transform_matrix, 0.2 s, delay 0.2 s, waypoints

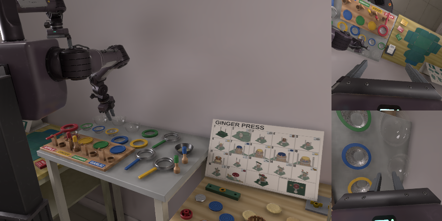R 617 -38 85, 35 -3 -94, 93 -14 35, 30. L 567 187 496, 0 0 -100, 0 100 0, 110. Base. Camera -748 -776 636, 91 26 -33, 25 -97 -7
right matrix: 0.137 0.926 0.351 0.617 0.990 -0.136 -0.028 -0.038 0.022 0.351 -0.936 0.085; gripper: 0.030
left matrix: -1.000 0.000 0.004 0.567 0.000 1.000 -0.001 0.187 -0.004 -0.001 -1.000 0.496; gripper: 0.110
base: 0.000 0.000 0.000

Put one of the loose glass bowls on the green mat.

right matrix: 0.137 0.916 0.376 0.626 0.991 -0.124 -0.059 -0.041 -0.007 0.381 -0.925 0.079
left matrix: -1.000 0.001 0.005 0.567 0.001 1.000 -0.001 0.186 -0.005 -0.001 -1.000 0.496
